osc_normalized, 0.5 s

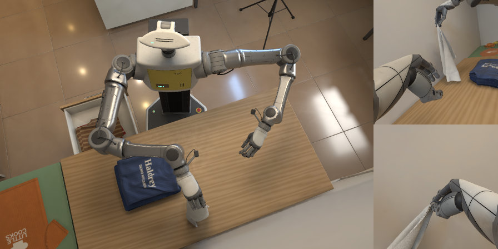R 754 114 1301, 57 24 -79, 73 30 62, 0, tips 19 54 131, 25 62 136, 6 51 131, -11 53 132. L 477 363 1071, 30 -48 -82, -84 26 -47, 33, tips 15 -26 134, 25 -76 135, 7 -75 136, -11 -76 131. Base. Camera 817 57 2459, -33 1 -94, 3 100 0

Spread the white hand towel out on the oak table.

[-0.006, 0.017, 0.002, 0.000, 0.000, 0.000, 1.00, 0.000, 0.000, 0.000, 0.000, 0.000, 0.000, 0.000, 0.000, 0.000, 0.000, 0.000, 0.000, -0.006, 0.013, 0.000, -0.003, -0.002, 0.000, 0.35, 0.000, 0.000, 0.000, 0.000, 0.000, 0.000, 0.000, 0.000, 0.000, 0.000, 0.000, 0.000, -0.356, 0.661, 0.023]
